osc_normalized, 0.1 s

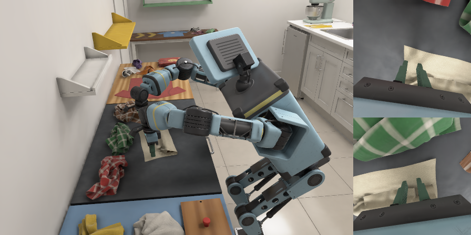R 623 -153 836, -8 -2 -100, 19 -98 1, 25. L 589 59 826, 0 -1 -100, 18 -98 1, 24. Base. Camera 517 1195 1600, -4 -88 -46, -100 7 -4

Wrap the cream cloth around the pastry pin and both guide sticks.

[0.035, -0.005, -0.002, 0.003, -0.023, 0.006, 0.46, 0.043, -0.037, 0.007, 0.006, 0.000, 0.007, 0.45, 0.000, 0.000, 0.000]
